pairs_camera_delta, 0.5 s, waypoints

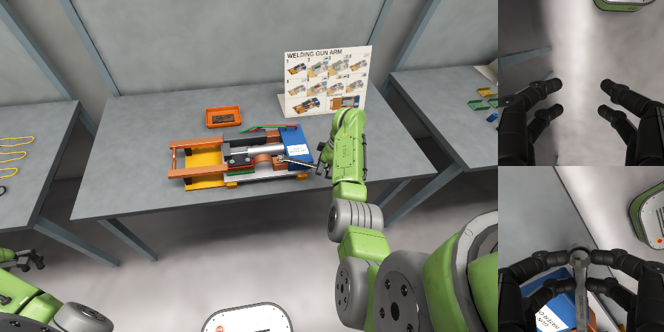R 279 14 890, -4 56 83, -34 77 -54, 18, tips 18 -18 130, 18 16 130, -18 12 130, -18 -13 130. L -566 291 603, 0 58 81, 16 80 -57, 45, tips 19 31 146, 18 -31 146, -18 -31 147, -18 31 146. Base. Head -9 54. Camera 826, 0 -58 -81

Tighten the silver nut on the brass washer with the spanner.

R: position x=-44 y=+57 z=-40 rotation rx=-0.6 ry=+16.2 rz=+22.9 grip=-15 thumb thumb_x=+0 thumb_y=+17 thumb_z=-11 index index_x=+0 index_y=-27 index_z=-20 middle middle_x=+0 middle_y=-23 middle_z=-17 ring ring_x=+0 ring_y=+23 ring_z=-14 | L: position x=+0 y=+1 z=+0 grip=+1 index index_x=+0 index_y=-1 index_z=+0 middle middle_x=+0 middle_y=-1 middle_z=+0 ring ring_x=+0 ring_y=+0 ring_z=+0 | base forward=+0 left=+0 turn_left=+0.0
